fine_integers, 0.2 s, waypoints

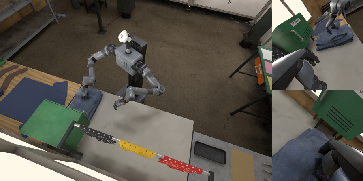R 632 -91 920, 0 0 -100, 91 41 0, 17, tips 8 27 124, 25 59 125, 6 62 126, -14 65 121. L 491 295 1041, -1 -1 -100, -82 57 0, 62, tips 17 -7 123, 27 -86 124, 6 -86 124, -16 -86 121. Base. Camera 849 749 2290, -41 -31 -86, -66 75 5
63157,-9104,91955,17076,26314,19,1664,766,2722,12350,2452,5851,12506,560,6221,12628,-1421,6513,12079,49127,29460,104145,14546,-27704,61,6236,1684,-727,12343,2714,-8599,12433,560,-8627,12397,-1610,-8621,12128,0,0,0

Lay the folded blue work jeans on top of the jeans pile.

63041,-9149,91715,17114,26384,-94,147,2166,7308,10267,2262,3564,11415,560,4507,11823,-1423,6039,11960,49155,29453,104143,14546,-27702,58,6193,1697,-784,12345,2715,-8544,12426,560,-8569,12399,-1605,-8566,12098,-2,0,3
